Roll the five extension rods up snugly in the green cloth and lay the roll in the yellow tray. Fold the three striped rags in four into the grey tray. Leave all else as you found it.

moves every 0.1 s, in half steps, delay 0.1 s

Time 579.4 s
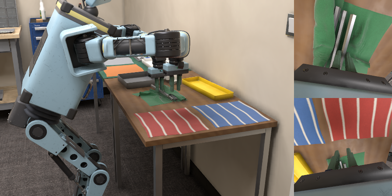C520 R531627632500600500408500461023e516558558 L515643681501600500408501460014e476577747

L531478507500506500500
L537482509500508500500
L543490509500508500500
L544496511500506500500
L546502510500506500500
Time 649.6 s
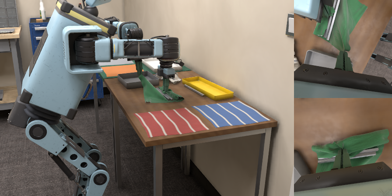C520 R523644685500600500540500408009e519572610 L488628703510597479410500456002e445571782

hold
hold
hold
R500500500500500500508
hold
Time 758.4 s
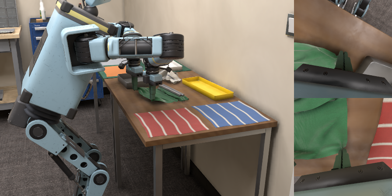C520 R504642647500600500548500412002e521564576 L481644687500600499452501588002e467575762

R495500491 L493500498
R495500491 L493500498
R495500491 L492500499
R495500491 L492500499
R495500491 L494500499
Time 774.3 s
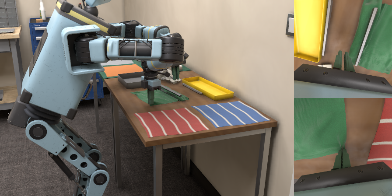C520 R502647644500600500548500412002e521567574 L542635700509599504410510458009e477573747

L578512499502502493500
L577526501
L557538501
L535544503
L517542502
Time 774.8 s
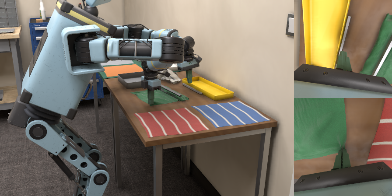C520 R503647644500600500548500412002e521567574 L558642700512599505410513459000e483577731

L506534501
L501520502
hold
hold
hold
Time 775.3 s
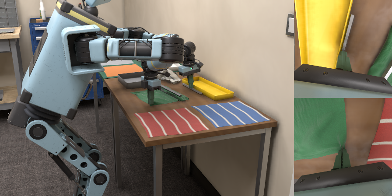C520 R502647644500600500548500412002e521567574 L559647701512599505410513459000e483580729

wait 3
L500502500
hold
L500504500
L499504498
L496504498
L493504498
L492504499
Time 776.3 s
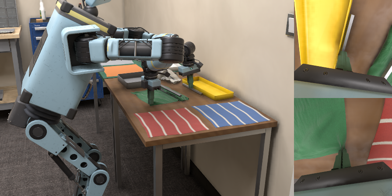C520 R502647644500600500548500412002e521567574 L558647700513599505410514459000e483580730

L492504499
L493502501
L493502501
L493502501
L493502501
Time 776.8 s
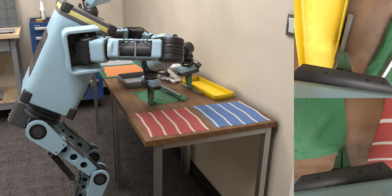C520 R502647644500600500548500412002e521567574 L556647700513599505410514459000e482580732

hold
hold
L500502500
hold
L503500500
L511496501500502500500
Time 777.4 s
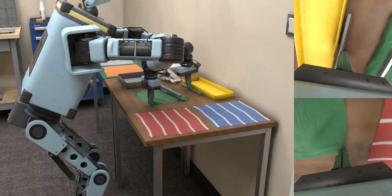C520 R502647644500600500548500412002e521567574 L556647700513599505410514459000e482580733

L514496502
L516500500
L511504501
hold
hold
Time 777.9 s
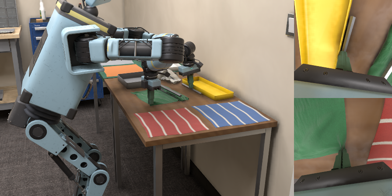C520 R502647644500600500548500412002e521567574 L559646701513599505409514460000e483580729

hold
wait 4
L499504498
L494504499
L492504499
L492504499
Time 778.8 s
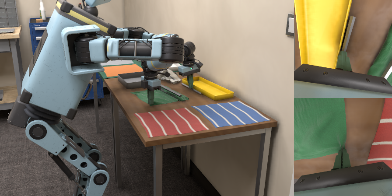C520 R502647644500600500548500412002e521567574 L558647700513599505409514460000e482580730

L490504500
L490502500
L490502500
L490504500
L490502500
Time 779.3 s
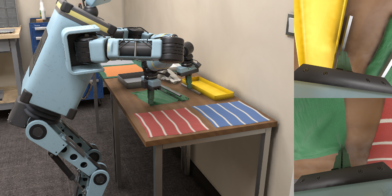C520 R502647644500600500548500412002e521567574 L556647700513599505409514460000e482580733

L490502500
L492502499
L492502499
L492502499
hold
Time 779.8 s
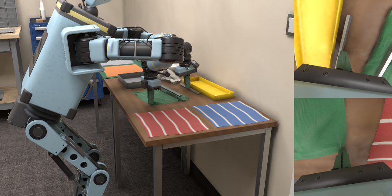C520 R502647644500600500548500412002e521567574 L553647699513599505409514460000e481580736

hold
hold
L501496502
L504490502501500502514
L507484505500498503500
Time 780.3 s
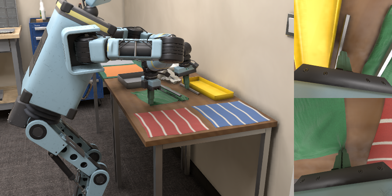C520 R502647644500600500548500412002e521567574 L553647700513599505409514460000e481579735

L511486507499498506522
L510494510498500504500
L509502505
hold
hold
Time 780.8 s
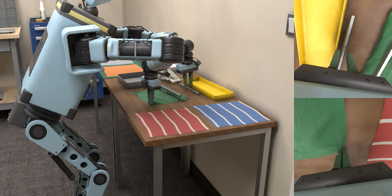C520 R502647644500600500548500412002e521567574 L556645701510599505409511459022e482579733

hold
L500508503
L500518503
L500524500
L500520497498500501500
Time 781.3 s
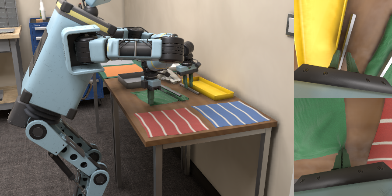C520 R502647644500600500548500412002e521567574 L556648702510599505409511459022e482580732

L500512500
hold
hold
hold
L500500500500500500478
hold
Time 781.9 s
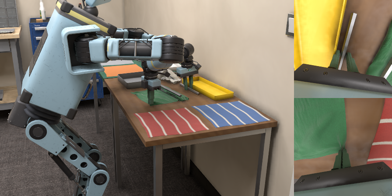C520 R502647644500600500548500412002e521567574 L556649702509599504409510459022e482581732

hold
hold
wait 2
L499488498
L498476497
L492464493500500503500
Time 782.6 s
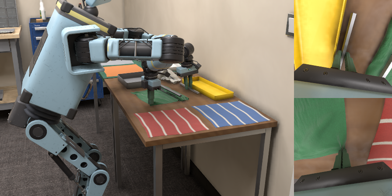C520 R502647644500600500548500412002e521567574 L555647701509599504409510459014e482580733

L485460491497498510500
L479462486494496515500
L472470481490496520500
L469482476489496521500
L469492476489496521500
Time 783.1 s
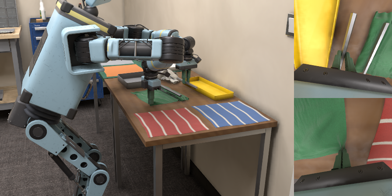C520 R502647644500600500548500412002e521567574 L549639697495600498410495456014e483577732

L467500478492496522500
L464500477492496522500
L463500476489496521500
L463500476489496521500
L464504477489498519500
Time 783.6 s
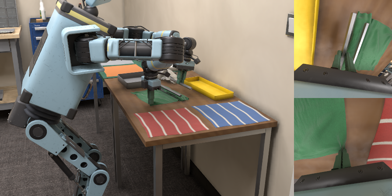C520 R502647644500600500548500412002e521567574 L540639691476596488415473455014e483579729

L468508479491498515500
L473516485494498512500
L480520488495500509500
L489512493
hold
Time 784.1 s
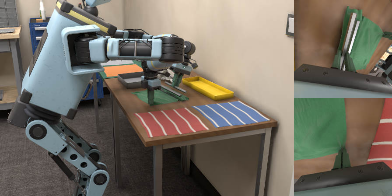C520 R502647644500600500548500412002e521567574 L534642687467593482418462456014e482583729

L500500500
hold
L500502500
L500506500502500499500
L500510500503498498500
L500514500502498496500
L498514501502500496500
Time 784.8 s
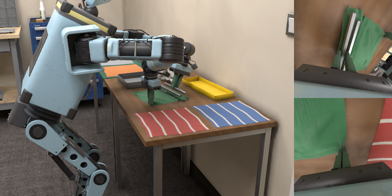C520 R502647644500600500548500412002e521567574 L534644686468593483418464455014e482584729

hold
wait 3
L500500500
hold
hold
L500500500500500500510
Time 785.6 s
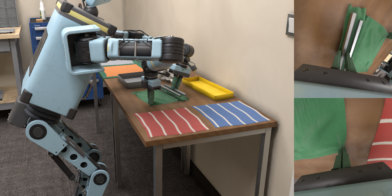C520 R502647644500600500548500412002e521567574 L534645687470594484418466455014e482584730

L500500500500500500504
hold
hold
hold
hold
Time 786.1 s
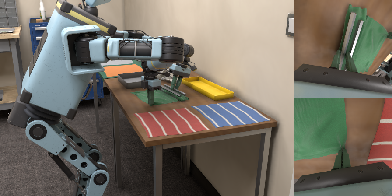C520 R502647644500600500548500412002e521567574 L534645687470594484418466455018e482584730

hold
hold
hold
L500498500
hold
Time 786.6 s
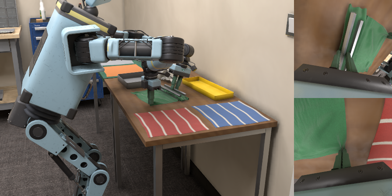C520 R502647644500600500548500412002e521567574 L534645687470594484418466455018e482584730

L499496498498500501500
L499496498497500502500
hold
L499498498500500503500
L498498497498500504500
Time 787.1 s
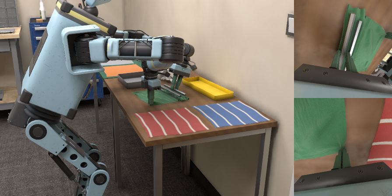C520 R502647644500600500548500412002e521567574 L533644686468593482418464455018e482584730

L496498498
L497498500
L497498500500500503500
hold
hold
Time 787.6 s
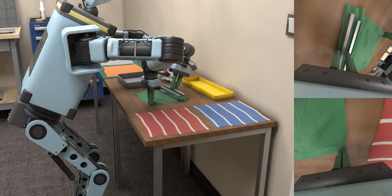C520 R502647644500600500548500412002e521567574 L533644686466592481419461455018e482584729

hold
hold
hold
L500500500498500501500
hold
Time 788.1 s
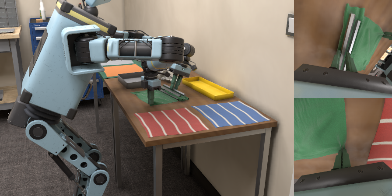C520 R502647644500600500548500412002e521567574 L533644686466592481419461456018e482584729

L500500500498500504500
L500498500498500504500
L500498500498500504500
L498498501498500504500
L500500500498500504500
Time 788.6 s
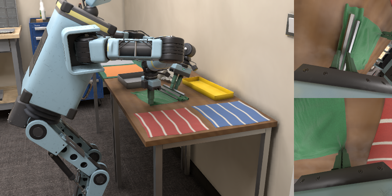C520 R502647644500600500548500412002e521567574 L533643686463590479421457456018e482584727

L500500500498500504500
L500500500498500504500
L500500500498500504500
L500500500498500504500
L500498500498500504500
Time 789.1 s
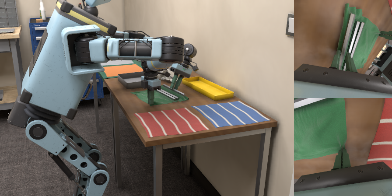C520 R502647644500600500548500412002e521567574 L533643686459589478422453457018e483584724

L500498500498500504500
L499498498498500504500
L499500498498500504500
L500500500498500504500
L500500500497500502500
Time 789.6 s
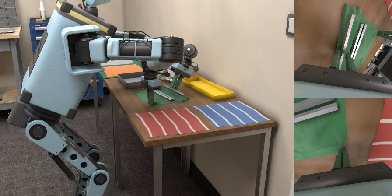C520 R502647644500600500548500412002e521567574 L532643686456586476424450458018e483584721

L497498500497500502500
L497498500498500504500
hold
L499500498
hold
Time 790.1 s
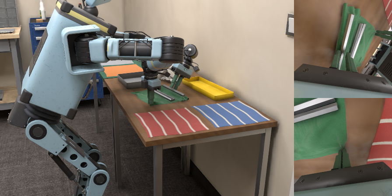C520 R502647644500600500548500412002e521567574 L532643686454585475425448459018e484584720

L498500501498500501500
hold
hold
L502498499503500495500
L502498499505500491503
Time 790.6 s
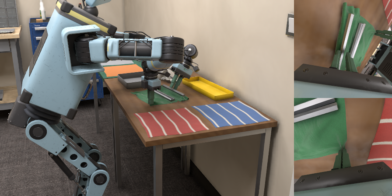C520 R502647644500600500548500412002e521567574 L532643686455586475425448459018e483584721

L500496500507500487500
L500496500510500484500
L500496500514498479500
L500498497513498477500
L500500500511500476500
